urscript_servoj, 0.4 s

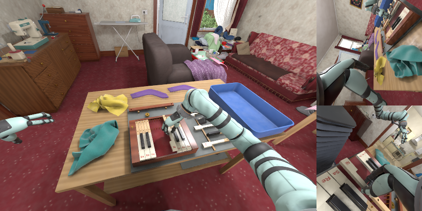R joints 44 44 -22 105 120 -108 -11, 457 -151 88, -2 0 -100, -5 100 0, 8, tips 13 29 106, 19 50 106, 4 49 106. L joints 8 72 17 129 93 -66 -3, 466 327 214, 49 10 -87, -58 78 -24, 81, tips 13 10 103, 18 -89 104, 3 -90 105. Torso joints 202. Base. Head -12 33. Camera 172 -18 547, 71 -17 -69, -20 -98 4
servoj([0.7664, 0.7626, -0.3847, 1.8313, 2.0864, -1.8773, -0.1840]) # right
rq_move(230) # right
set_thumb([0.013, 0.029, 0.106]) # right
set_index([0.019, 0.050, 0.106]) # right
set_middle([0.004, 0.049, 0.106]) # right
servoj([0.1336, 1.2602, 0.3004, 2.2505, 1.6197, -1.1489, -0.0602]) # left
rq_move(0) # left
set_thumb([0.013, 0.010, 0.103]) # left
set_index([0.018, -0.089, 0.104]) # left
set_middle([0.003, -0.090, 0.105]) # left
set_torso([0.202])
set_base([0.000, 0.000, 0.0000])
set_head([-0.2090, 0.5837])

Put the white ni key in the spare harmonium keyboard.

servoj([0.7441, 0.7354, -0.3715, 1.8220, 2.0603, -1.8921, -0.1963]) # right
rq_move(255) # right
set_thumb([0.013, 0.039, 0.103]) # right
set_index([0.018, 0.044, 0.104]) # right
set_middle([0.004, 0.045, 0.104]) # right
servoj([0.1336, 1.2595, 0.2992, 2.2501, 1.6187, -1.1486, -0.0608]) # left
set_middle([0.003, -0.089, 0.105]) # left
set_head([-0.2072, 0.5843])
